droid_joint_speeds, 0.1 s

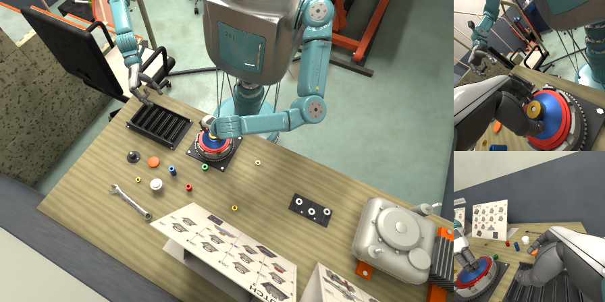R joints 56 76 -65 121 76 -20 60, 477 -193 176, 0 79 -62, 100 0 0, 28, tips 15 17 124, 15 76 125, 6 43 74. L joints 65 24 -57 85 88 -83 -59, 478 56 100, 0 0 -100, 32 95 0, 51, tips 16 -14 124, 24 -80 125, 6 -80 125. Torso joints 262. Base. Camera 897 343 977, -39 -21 -90, -47 88 -1

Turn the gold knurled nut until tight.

[0.00, 0.00, 0.01, 0.02, -0.05, -0.01, 0.05, 0.71, 0.000, 0.000, 0.000, 0.000, 0.000, 0.000, 0.000, 0.000, 0.000, -0.33, 0.40, 0.12, 0.86, -0.64, 0.71, 1.64, 0.47, 0.000, 0.000, 0.000, 0.000, 0.000, 0.000, 0.000, 0.000, 0.000, 0.000, 0.001, -0.003, -0.01]
